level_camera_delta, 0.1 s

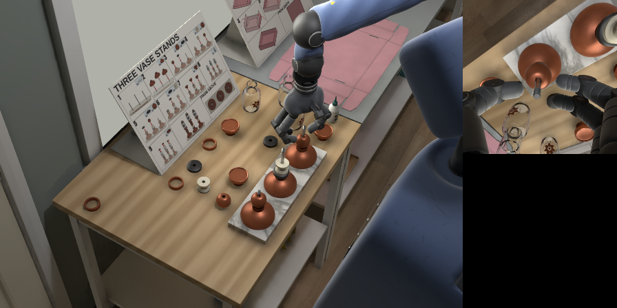R 203 1290 1241, 2 100 1, -92 2 -39, 41, tips 0 -34 160, 15 31 161, -15 29 160. Base. Camera 1399, 0 74 67, 100 -1 0

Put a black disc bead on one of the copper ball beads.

R468487528498461500508t500497499i500505500m500506500 B500500500
